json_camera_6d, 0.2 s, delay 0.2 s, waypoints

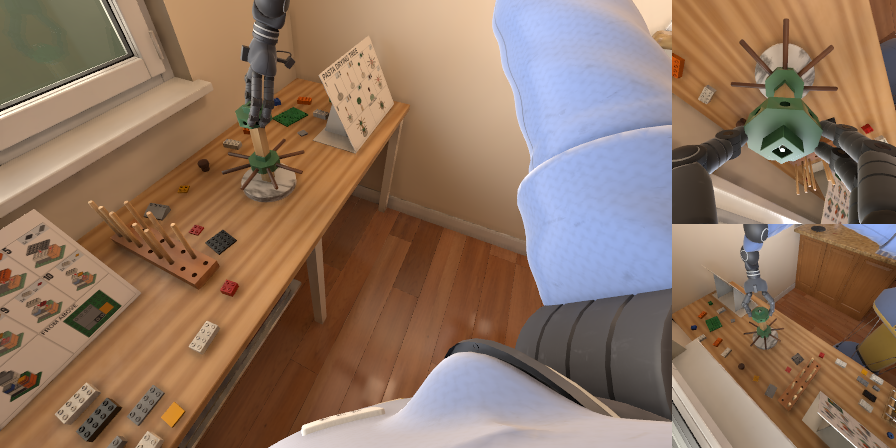R -228 -315 815, -33 71 62, 38 70 -60, 86, tips 0 -56 176, 15 52 178, -15 52 178. Base. Camera 688, 0 -65 -76
{"arm": {"position": [-0.228, -0.315, 0.815], "rotation": [0.863, -0.040, 0.503, 0.384, 0.700, -0.603], "gripper": 0.086, "thumb": [0.000, -0.056, 0.176], "index": [0.015, 0.052, 0.178], "middle": [-0.015, 0.052, 0.178]}, "base": [0.000, 0.000, 0.000]}

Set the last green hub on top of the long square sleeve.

{"arm": {"position": [-0.228, -0.308, 0.823], "rotation": [0.860, -0.045, 0.508, 0.391, 0.699, -0.599], "gripper": 0.071, "thumb": [0.000, -0.031, 0.174], "index": [0.015, 0.031, 0.176], "middle": [-0.015, 0.033, 0.176]}, "base": [0.000, 0.000, 0.000]}
